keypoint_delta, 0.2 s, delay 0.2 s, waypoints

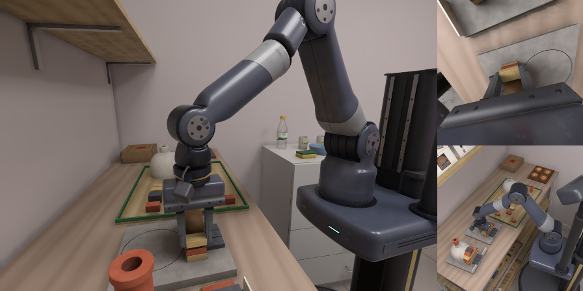R -49 269 367, 0 100 0, -97 0 -24, 39. Base. Camera 335, 0 22 98, 100 1 0

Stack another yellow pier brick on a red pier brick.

R500505502495500498506500502 B500500500
